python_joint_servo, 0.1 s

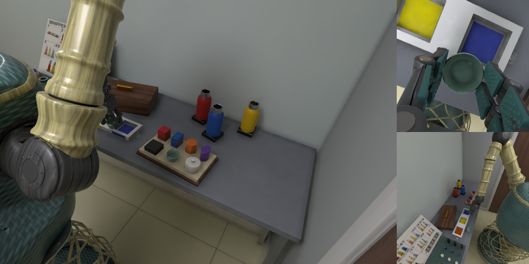R joints 148 -3 39 140 -101 -23 122, 466 41 93, 28 7 -96, 18 -98 -3, 49. Torso joints 635. Base. Camera -137 -627 765, 71 32 -63, 48 -87 10
arm.servo_j([2.577, -0.059, 0.681, 2.440, -1.760, -0.399, 2.123])
arm.gripper.move(0.049)
torso.move(0.635)
base.move(0.000, 0.000, 0.000)

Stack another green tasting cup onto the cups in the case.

arm.servo_j([2.604, -0.020, 0.607, 2.449, -1.806, -0.325, 1.941])
arm.gripper.move(0.038)
